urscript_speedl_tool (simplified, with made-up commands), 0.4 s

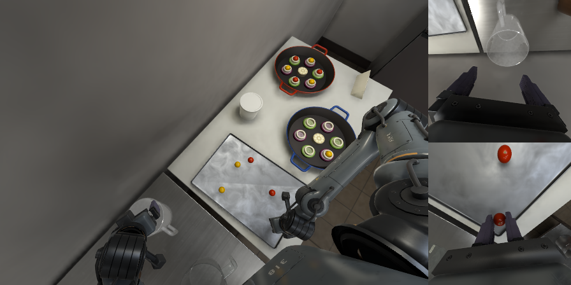R 247 818 -16, 0 100 0, 98 0 18, 27. L -219 603 5, -24 91 34, -82 0 -58, 94. Base. Head -35 69. Camera 1894, 0 93 37, 100 0 0

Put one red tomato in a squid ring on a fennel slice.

right: speedl(in_tool([0.129, 0.190, -0.023, 0.00, 0.00, 0.00]), a=5)
right: rq_move(187)
left: speedl(in_tool([0.000, 0.000, 0.000, 0.00, 0.00, 0.00]), a=5)
left: rq_move(0)
set_base([0.000, 0.000, 0.000])
set_head([0.00, 0.00])
